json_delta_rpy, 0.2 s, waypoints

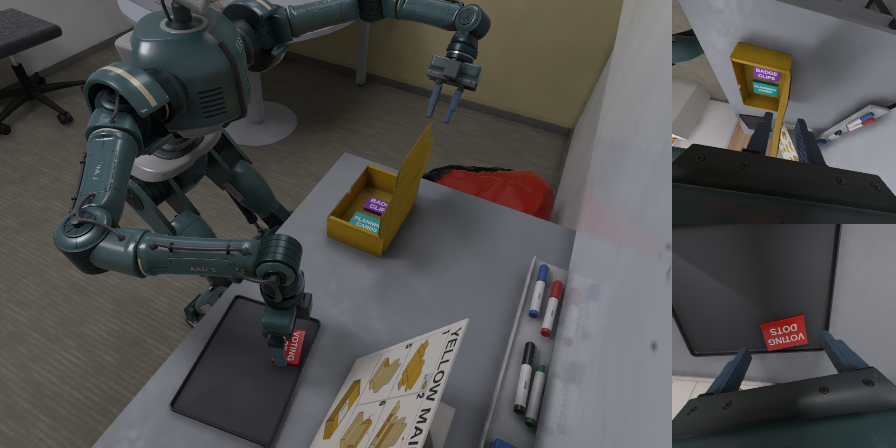R 517 -381 814, 0 0 -100, -33 94 0, 96. L 575 186 975, 0 -62 -79, 100 -1 0, 32. Base. Camera 773 -712 1531, -31 62 -72, 88 47 3

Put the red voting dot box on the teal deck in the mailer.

{"right": {"position": {"x": -1.2, "y": 0.3, "z": -28.5}, "rotation": {"roll": 0.0, "pitch": 0.1, "yaw": -0.5}}, "left": {"position": {"x": 0.1, "y": -0.1, "z": -0.1}}}
